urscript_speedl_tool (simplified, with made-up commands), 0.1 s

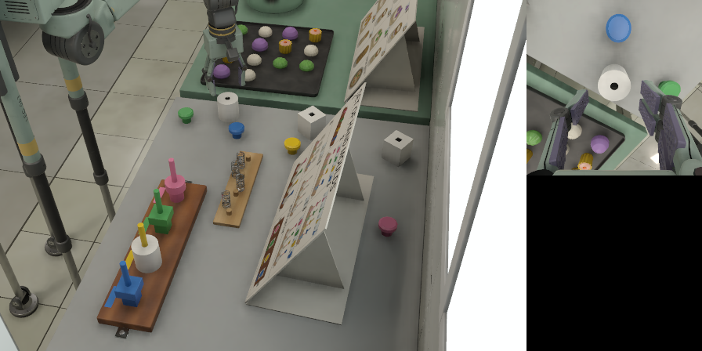R -117 976 1361, 0 100 0, -94 0 -34, 68. Base. Camera 1081, -2 69 72, 100 2 0

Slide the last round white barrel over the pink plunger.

speedl(in_tool([-0.002, -0.001, 0.101, 0.00, 0.00, 0.00]), a=5)
rq_move(110)
set_base([0.000, 0.000, 0.00])
